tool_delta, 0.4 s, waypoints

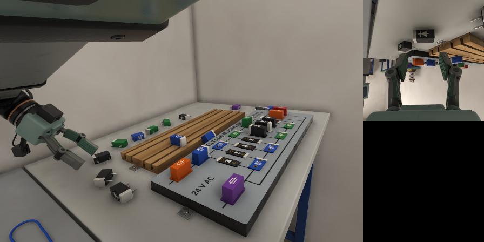R -238 190 414, 70 71 -2, 4 0 100, 56. Base. Camera 256, -3 30 95, 100 9 0

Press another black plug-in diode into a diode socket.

R503500507500500500500
